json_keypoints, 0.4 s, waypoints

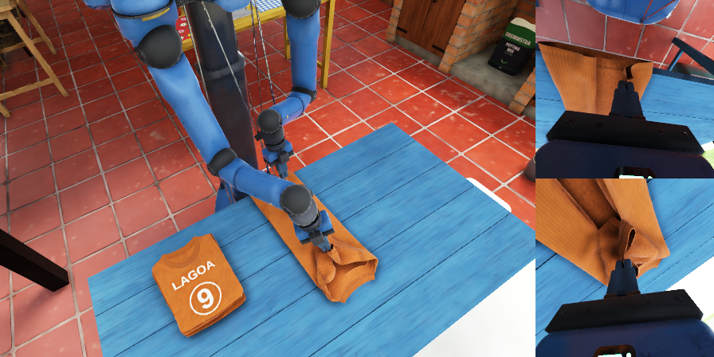R 583 -41 858, 27 27 -93, 31 88 35, 2. L 273 14 827, 21 5 -98, -3 100 5, 2. Base. Camera 863 -331 1676, -56 27 -79, 51 86 -7
{"right": {"points": [551.3, -73.2, 969.3, 579.9, -50.9, 854.3, 586.9, -31.3, 862.0]}, "left": {"points": [246.8, 7.4, 944.0, 272.2, 24.9, 827.5, 272.9, 2.7, 826.5]}, "base": [0.0, 0.0, 0.000]}

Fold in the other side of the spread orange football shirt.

{"right": {"points": [556.2, -89.0, 940.2, 579.9, -58.2, 826.3, 587.9, -41.6, 834.2]}, "left": {"points": [247.3, 3.8, 932.2, 272.7, 20.2, 815.7, 273.4, 0.3, 814.7]}, "base": [0.2, 0.0, 0.000]}
